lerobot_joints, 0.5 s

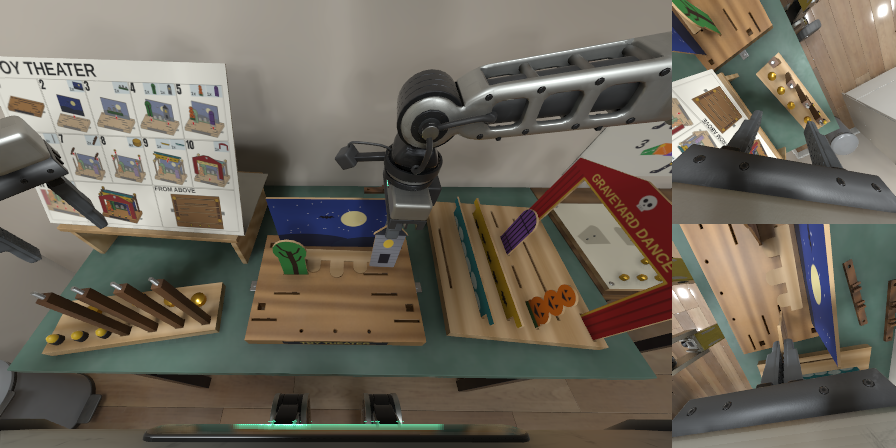R joints 102 33 -107 116 -86 77 -6, 368 -95 189, 0 0 -100, 100 -5 0, 3. L joints 144 87 -127 132 -76 101 -89, 289 331 286, 0 0 -100, -71 70 0, 60. Torso joints 423. Base. Head 0 52. Camera 115 0 529, 61 0 -79, 0 -100 0
{"right_j1.pos": 101.5, "right_j2.pos": 33.3, "right_j3.pos": -106.6, "right_j4.pos": 116.3, "right_j5.pos": -85.8, "right_j6.pos": 76.6, "right_j7.pos": -6.0, "right_grip.pos": 3, "left_j1.pos": 144.4, "left_j2.pos": 86.8, "left_j3.pos": -127.2, "left_j4.pos": 132.1, "left_j5.pos": -76.4, "left_j6.pos": 100.9, "left_j7.pos": -89.1, "left_grip.pos": 54, "t1.pos": 422.7, "forward.pos": 0.0, "left.pos": 0.0, "turn_left.pos": 0.0, "pan.pos": 0.1, "tilt.pos": 52.1}

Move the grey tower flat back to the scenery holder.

{"right_j1.pos": 105.9, "right_j2.pos": 48.0, "right_j3.pos": -107.9, "right_j4.pos": 109.6, "right_j5.pos": -82.0, "right_j6.pos": 81.2, "right_j7.pos": 1.5, "right_grip.pos": 0, "left_j1.pos": 144.1, "left_j2.pos": 86.9, "left_j3.pos": -127.4, "left_j4.pos": 132.3, "left_j5.pos": -76.8, "left_j6.pos": 100.6, "left_j7.pos": -89.1, "left_grip.pos": 54, "t1.pos": 425.1, "forward.pos": 0.0, "left.pos": 0.0, "turn_left.pos": 0.0, "pan.pos": 0.0, "tilt.pos": 52.0}
